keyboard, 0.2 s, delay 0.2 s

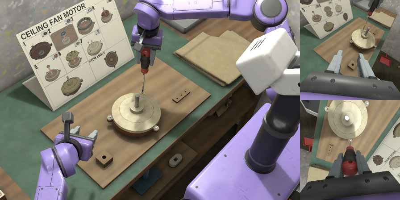R 52 878 937, 1 100 3, -99 1 14, 33. L -115 897 637, 19 56 81, 97 -1 -22, 42. Base. Camera 1924, 6 75 65, 100 -8 0

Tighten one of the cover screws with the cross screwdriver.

R> f4 e1 x33
